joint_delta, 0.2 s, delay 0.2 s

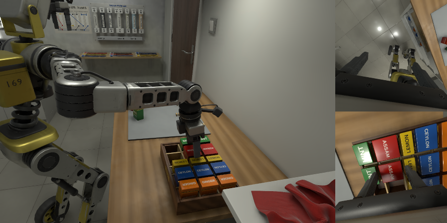R joints 85 121 -92 95 -91 74 20, 191 -655 100, 13 -12 -98, -70 -71 0, 67. L joints -9 139 42 101 143 -100 39, 325 240 411, 0 0 -100, 0 -100 0, 110. Torso joints 373. Base. Camera -294 -850 507, 75 47 -47, 55 -83 4

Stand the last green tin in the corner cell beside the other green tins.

R489496557525514551475500 L499500500500500500500500 B500500500
